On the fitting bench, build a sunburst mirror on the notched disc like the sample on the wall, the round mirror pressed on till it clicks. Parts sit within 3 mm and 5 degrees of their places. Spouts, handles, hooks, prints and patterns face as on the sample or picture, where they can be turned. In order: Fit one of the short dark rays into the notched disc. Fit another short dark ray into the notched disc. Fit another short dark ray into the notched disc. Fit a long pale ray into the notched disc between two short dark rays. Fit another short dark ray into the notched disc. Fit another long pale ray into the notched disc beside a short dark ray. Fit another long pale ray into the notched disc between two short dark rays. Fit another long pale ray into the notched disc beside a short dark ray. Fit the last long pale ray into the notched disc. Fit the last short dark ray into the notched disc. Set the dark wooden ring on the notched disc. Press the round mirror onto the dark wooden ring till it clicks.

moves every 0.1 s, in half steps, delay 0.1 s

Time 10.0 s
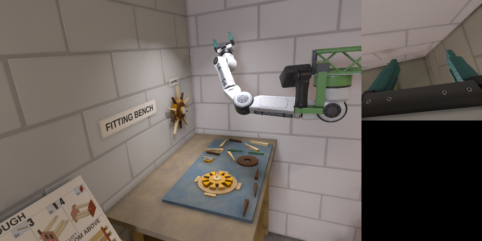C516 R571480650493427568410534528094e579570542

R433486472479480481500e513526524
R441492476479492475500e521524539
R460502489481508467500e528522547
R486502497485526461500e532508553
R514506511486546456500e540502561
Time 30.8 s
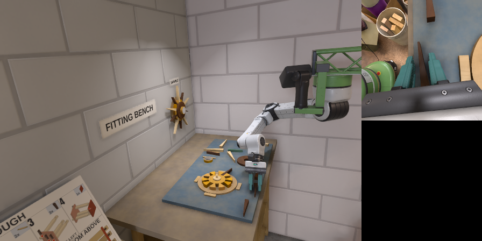C516 R577663488481581445406501533029e634597587

hold
hold
hold
hold
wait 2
R496470500
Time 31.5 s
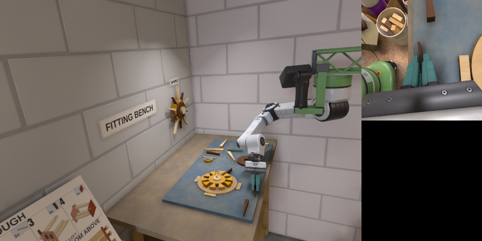C516 R577663488481581445406501533009e634597587

R488440500500498500500
R462430501500492500500
R434438500500488500500
R412458501500488500500
R400476502500488500500
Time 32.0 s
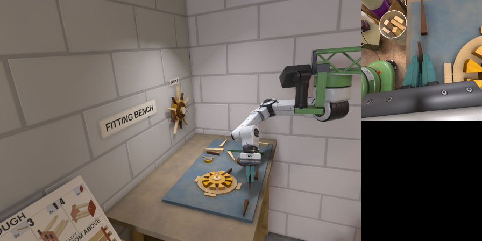C516 R569650488484581444404501529009e628590586

R396492502498490502500
R396502500500490502500
R400514502500490500500
R408524501500490500500
R436536500500492502500
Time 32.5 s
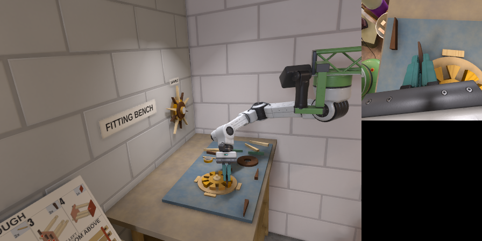C516 R542648489490581442402501518009e611593576

R464540501500494502500
R486528503
hold
R502502500502500500500
R502500500
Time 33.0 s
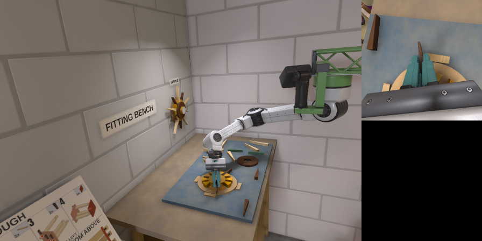C516 R532655489493581441401501513009e605598570

hold
R500500500
R500502500
R500506500
R500510500
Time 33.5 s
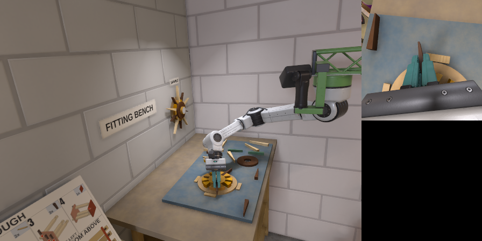C516 R533655489493581442401501513009e604598570

R500512498
R500512498
R500510500
R500510500
R500510500
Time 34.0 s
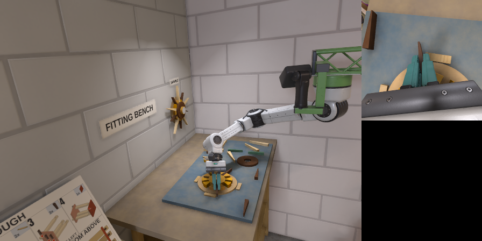C516 R533658489493581442401501513009e604599569

R502510500
R502506500
hold
R500500500
hold
R500500500500500500520
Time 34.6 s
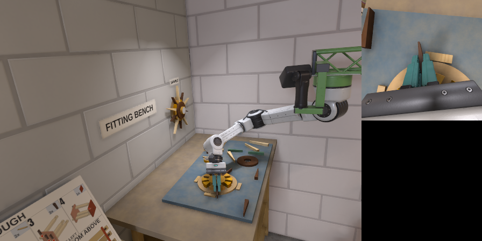C516 R533660489493581442401501513009e605601569

hold
hold
hold
hold
hold
hold
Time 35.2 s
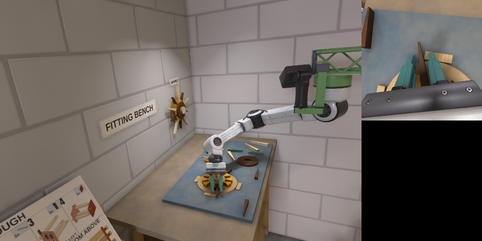C516 R533660489493581442401501513029e605601569

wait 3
R502470498
R506442492500504500500
R521430475500508500500
R536436455500512500500
R550456436500514500500
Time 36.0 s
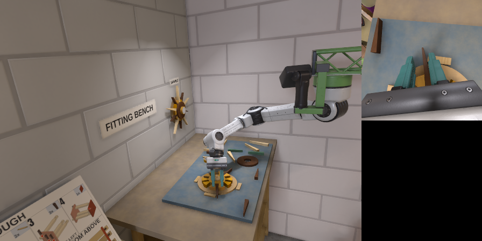C516 R534651486491581442401501516029e605595571

R559480426500516500500
R563494422498516500500
R563502424498516500500
R557518430500514500500e475490481
R550534438500514500500e473504475
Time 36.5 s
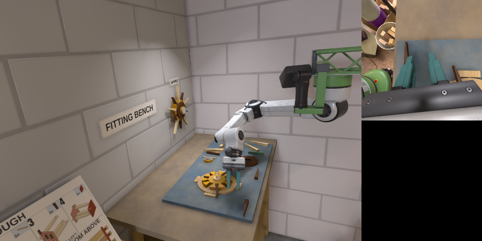C516 R550645468482581444405500530029e602585571

R532544459498512500500e481516479
R515544479498508500500
R506528494500504500500
hold
hold
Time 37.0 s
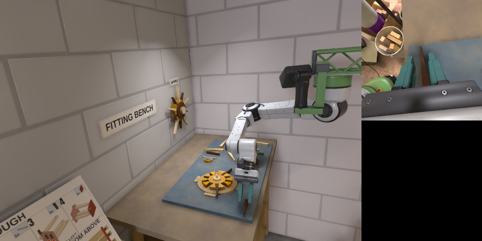C516 R557655458477580445408500538029e598589566

hold
R500520500
R500540500
R500538500
R502524500
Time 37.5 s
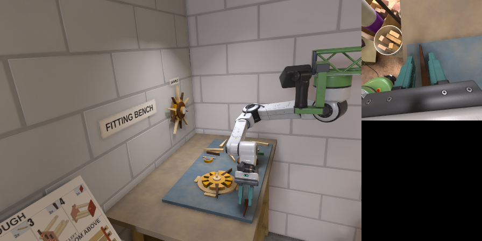C516 R557659458477581445408500538029e598591565

R500512500
R500504500
hold
hold
R500498500500500500471
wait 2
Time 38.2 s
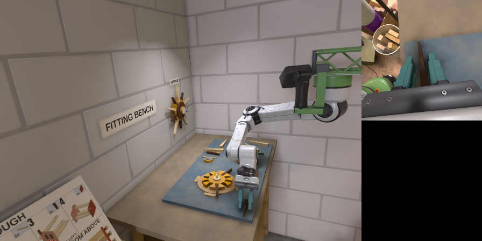C516 R557663458477580445408500538029e598594565

hold
hold
hold
hold
hold
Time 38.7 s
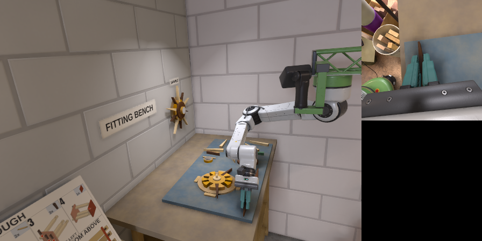C516 R557663458477580445408500538010e598593565

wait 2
R498472502500504500500
R492446508500510500500
R477434525500520500500
R462438541500528500500
R448450556500534500500
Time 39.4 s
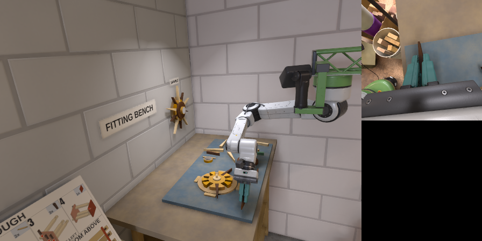C516 R555654461473580447411500546009e599588567

R442466564500536500500
R437480568500536500500
R435488568500534500500
R435494570500534500500
R437498572502536500500
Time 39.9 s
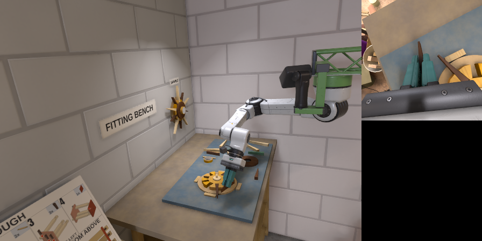C516 R539645477458581458430501571009e604583573

R437500572502536502500
R437502572500536502500
R439508572500536500500e500498500
R439512570500536500500
R442522566500534500500
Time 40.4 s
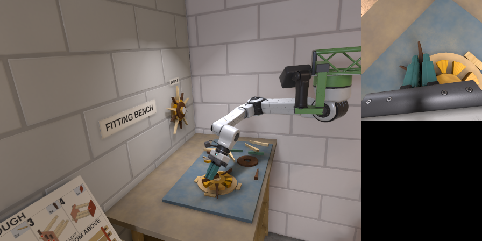C516 R522646497447581474457501590009e606583574

R450530560500532500500
R468536541502526502500
R483536523502518502500
R494526508
R498510502500502500500
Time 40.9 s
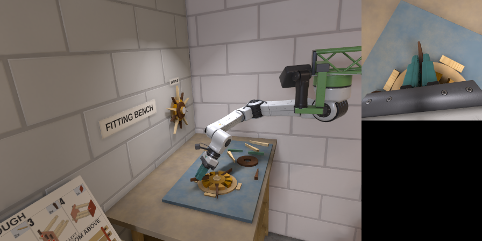C516 R511654510442580489481500598009e604587572

hold
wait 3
R500500500500502500500
R500504500
R500510498
R500512500
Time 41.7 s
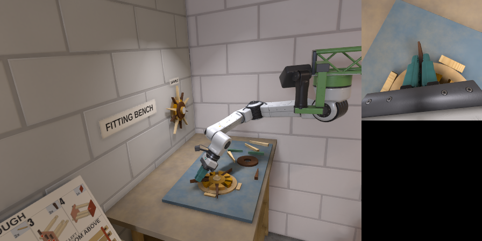C516 R511656510441580490483500599009e603588572

R500512500
R500510500
R502510500
R502510500
R500510500
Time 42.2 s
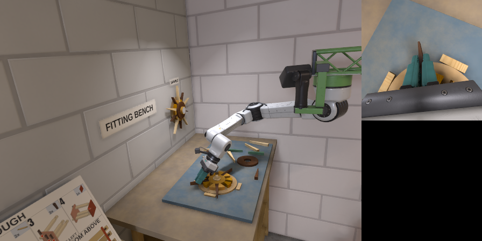C516 R511659510441580490483500599009e603590571

hold
hold
hold
R500500500500500500515
hold
hold
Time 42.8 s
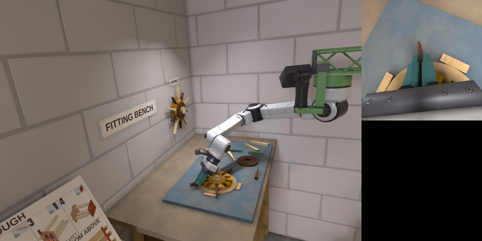C516 R511660510441580490483500599009e603591571

hold
hold
hold
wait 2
R502466504
R507434514500502500500
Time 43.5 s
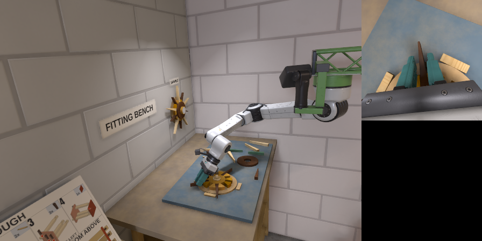C516 R511660510442581490483500599024e603591571

R516422543500508500500
R525434569500510500500
R531450591500512502500e562462548
R536466599500512502500
R538480605500510502500
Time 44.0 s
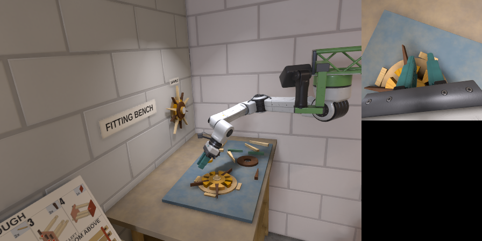C516 R517643526440580494491500600024e613581580

R540488605500510500500
R540494607500512500500
R540498607500512502500
R540500607500512502500
R538500607500512502500
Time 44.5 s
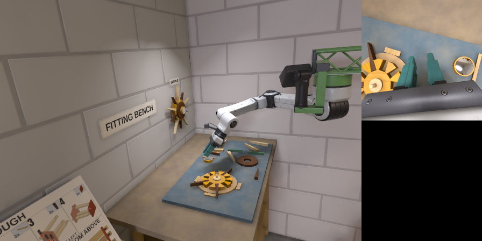C516 R527641555439579501501500600024e634579590

R538498607500512502500
R540500607500512500500
R540502607500512500500e560498510
R538504605500510502500
R538508605500510502500
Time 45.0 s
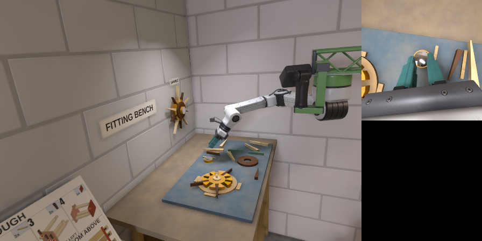C516 R537641583438578507512500599024e652579594

R540514605500512502500
R538528601500512502500
R533538591502512502500
R522546563502510500500
R513544536500506500500
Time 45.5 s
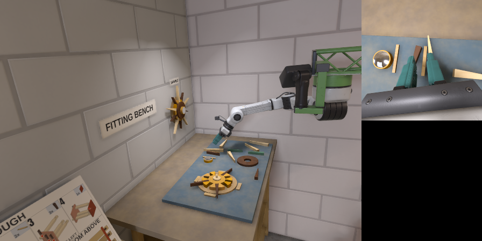C516 R547648609438577514522500598024e663585594

R507530514
hold
hold
hold
R500520500
R500538500
